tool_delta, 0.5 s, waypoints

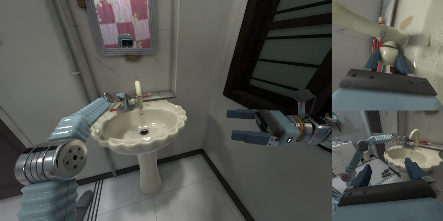R 202 203 272, -95 11 30, 29 -5 96, 94. L -236 336 692, 25 42 87, 16 87 -46, 46. Camera 1178, 0 50 86, 100 0 0

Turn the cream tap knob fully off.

R500500500 L500502502524501516490
